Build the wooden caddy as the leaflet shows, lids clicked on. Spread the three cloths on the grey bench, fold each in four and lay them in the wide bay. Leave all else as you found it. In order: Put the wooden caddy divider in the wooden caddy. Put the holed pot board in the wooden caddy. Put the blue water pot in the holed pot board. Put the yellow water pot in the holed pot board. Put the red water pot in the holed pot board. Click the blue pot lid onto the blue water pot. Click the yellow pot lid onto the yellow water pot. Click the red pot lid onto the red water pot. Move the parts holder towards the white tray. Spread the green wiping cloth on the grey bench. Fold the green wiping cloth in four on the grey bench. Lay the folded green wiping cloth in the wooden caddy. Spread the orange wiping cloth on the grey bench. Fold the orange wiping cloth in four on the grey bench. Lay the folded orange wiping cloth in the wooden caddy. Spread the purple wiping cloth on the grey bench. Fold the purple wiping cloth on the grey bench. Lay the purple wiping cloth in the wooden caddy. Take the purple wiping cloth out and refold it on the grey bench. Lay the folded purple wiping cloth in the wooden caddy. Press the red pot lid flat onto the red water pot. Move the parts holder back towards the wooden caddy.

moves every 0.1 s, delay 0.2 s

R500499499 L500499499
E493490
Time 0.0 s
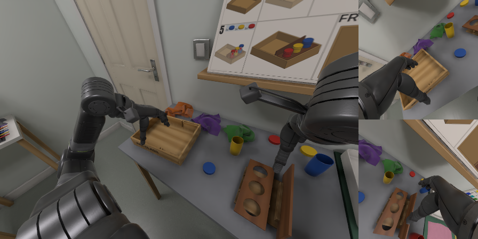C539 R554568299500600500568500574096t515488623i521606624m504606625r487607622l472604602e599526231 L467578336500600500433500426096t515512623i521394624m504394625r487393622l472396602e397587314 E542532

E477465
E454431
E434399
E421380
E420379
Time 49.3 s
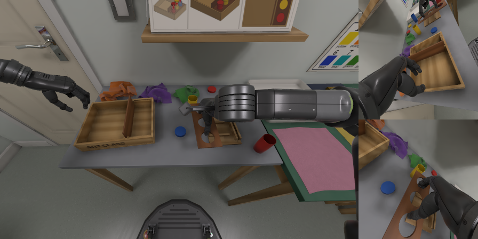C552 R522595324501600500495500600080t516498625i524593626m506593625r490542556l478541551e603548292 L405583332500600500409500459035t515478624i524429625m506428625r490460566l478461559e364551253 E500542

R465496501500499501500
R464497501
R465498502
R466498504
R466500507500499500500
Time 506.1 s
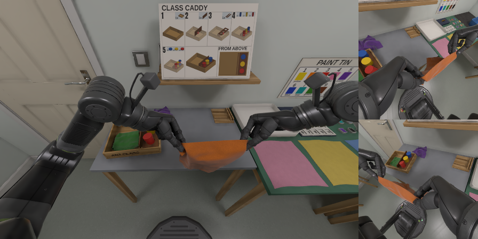C544 R546576305442569457473534590000t514539625i524547625m507549626r490543556l478542550e631569254 L499576304555569453468466412000t516461626i525451625m507450627r490457556l478458551e406588301 E500542

hold
hold
hold
hold
hold
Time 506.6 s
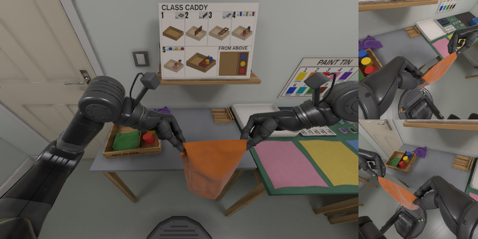C544 R546576305442569457473534590000t514539625i524547625m507549626r490543556l478542550e631569253 L499576304555569453468466412000t516461626i525451625m507450627r490457556l478458551e406588300 E500542

hold
hold
hold
hold
hold
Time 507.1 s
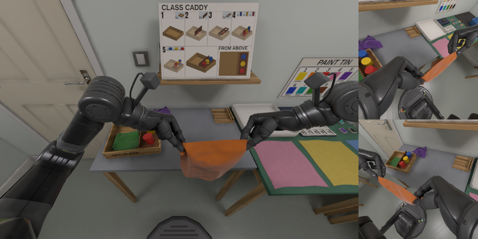C544 R546576305442569457473534590000t514539625i524547625m507549626r490543556l478542550e631569253 L499576304555569453468466412000t516461626i525451625m507450627r490457556l478458551e406588300 E500542

hold
hold
hold
hold
hold
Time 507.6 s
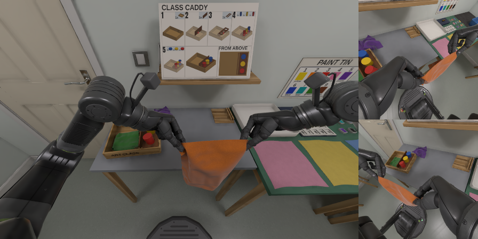C544 R546576305442569457473534590000t514539625i524547625m507549626r490543556l478542550e631569253 L499576304555569453468466412000t516461626i525451625m507450627r490457556l478458551e406588300 E500542

hold
hold
hold
hold
hold
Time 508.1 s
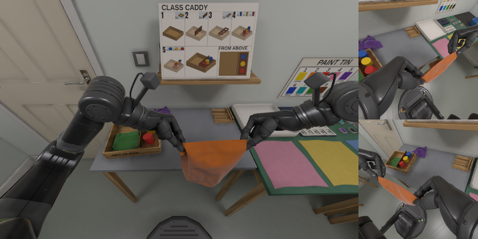C544 R546576305442569457473534590000t514539625i524547625m507549626r490543556l478542550e631569253 L499576304555569453468466412000t516461626i525451625m507450627r490457556l478458551e406588300 E500542

hold
hold
hold
hold
hold
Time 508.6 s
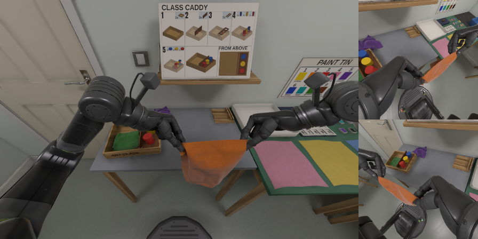C544 R546576305442569457473534590000t514539625i524547625m507549626r490543556l478542550e631569253 L499576304555569453468466412000t516461626i525451625m507450627r490457556l478458551e406588300 E500542

hold
hold
hold
hold
hold
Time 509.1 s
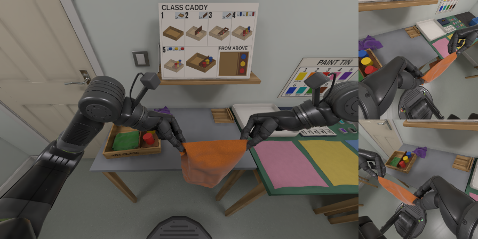C544 R546576305442569457473534590000t514539625i524547625m507549626r490543556l478542550e631569253 L499576304555569453468466412000t516461626i525451625m507450627r490457556l478458551e406588300 E500542

hold
hold
hold
hold
hold
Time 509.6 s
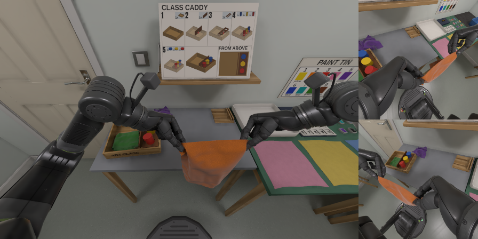C544 R546576305442569457473534590000t514539625i524547625m507549626r490543556l478542550e631569253 L499576304555569453468466412000t516461626i525451625m507450627r490457556l478458551e406588300 E500542

R499501500501502500500 L499501500501498500500
R499502501503504500500 L498502501503496500500
R500504502505506499500 L498504502505494500500
R500504502506508499500 L498505503506492500500
R500506502506509500500 L498506503506491500500
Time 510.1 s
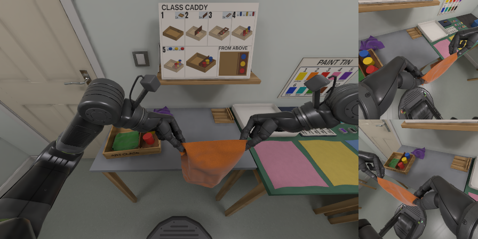C544 R546577306441570461476532592000t514539625i524547625m507549626r490543556l478542550e631568252 L499577305557570457471468410000t516461626i525451625m507451627r490457556l478458551e405589300 E500542

R500506502506508500500 L498506503506491500500
R500506503506508499500 L498507503506491500500
R500506504506509499500 L498506503507491500500
R500506503506509500500 L498506503506491500500
R500506503506509500500 L498506503506491500500
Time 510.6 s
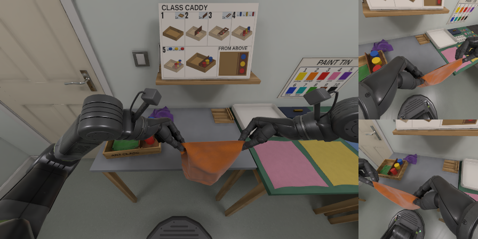C544 R546581308437574478491522597000t514539625i524547625m507549626r490543556l478542550e634558242 L499581307562574474486478403000t516461626i525451625m507451627r490457556l478458551e404590298 E500542

R500506503507509499500 L499507503506491501500
R500505503506508499500 L499505504504494501500
R500503503504505500500 L500502503502496500500
L500501503501498500500
hold
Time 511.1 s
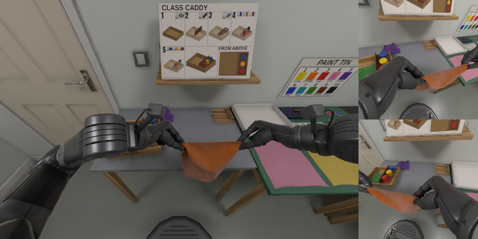C544 R547584310436576495506511599000t514539625i524547625m507549626r490543556l478542550e634545234 L498584310564576490499487401000t516461626i525451625m507451627r490457556l478458551e405592298 E500542

R499499501500501500500
hold
hold
hold
R499500500
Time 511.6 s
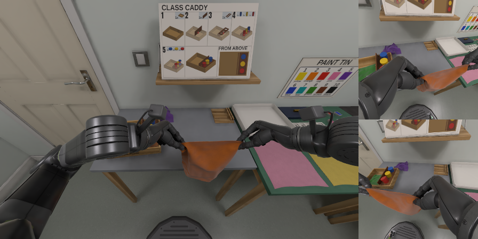C544 R547584311435576497507510599000t514539625i524547625m507549626r490543556l478542550e634544234 L499584310564576491501488401000t516461626i525451625m507451627r490457556l478458551e405592298 E500542

hold
hold
R499499500
hold
hold
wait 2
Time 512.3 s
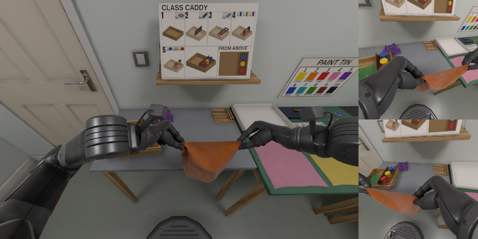C544 R547585311435576497507510599000t514539625i524547625m507549626r490543556l478542550e634544234 L499584310564576491501488401000t516461626i525451625m507451627r490457556l478458551e405592298 E500542

hold
L498500501
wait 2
L499499500
hold
B499500500
B492500500
B483500500
B478500500
B483500500
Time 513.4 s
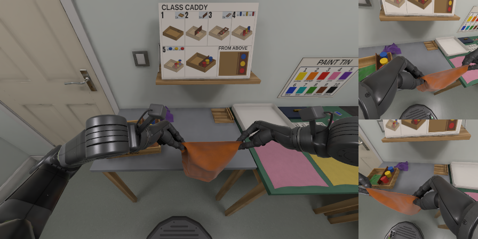C544 R547585310435576496507511599000t514539625i524547625m507549626r490543556l478542550e634544233 L499584310564576491501488401000t516461626i525451625m507451627r490457556l478458551e405592297 E500542

hold
hold
hold
hold
hold
